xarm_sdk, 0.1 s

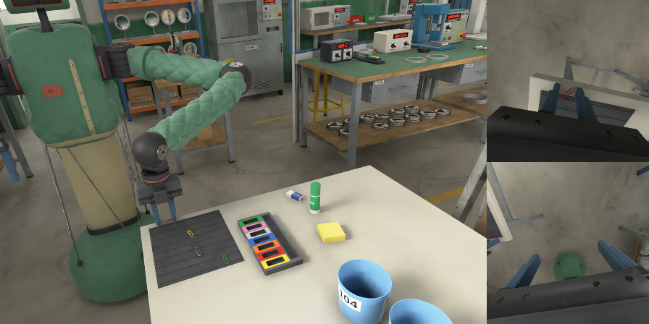R 815 -157 228, 0 0 -100, 0 -100 0, 110. L 831 190 10, 0 -1 -100, 9 100 -1, 30. Camera 1589 116 539, -82 34 -46, 42 90 -8
right.set_servo_cartesian([815.3, -156.7, 228.2, 179.9, 0.1, 0.0])
right.set_gripper_position(850)
left.set_servo_cartesian([830.8, 190.5, 10.2, -179.5, -0.1, 175.1])
left.set_gripper_position(235)

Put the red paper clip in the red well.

right.set_servo_cartesian([815.4, -156.6, 228.0, 179.9, 0.1, 0.0])
left.set_servo_cartesian([830.4, 187.5, 9.6, -179.2, -0.2, 175.1])
left.set_gripper_position(234)
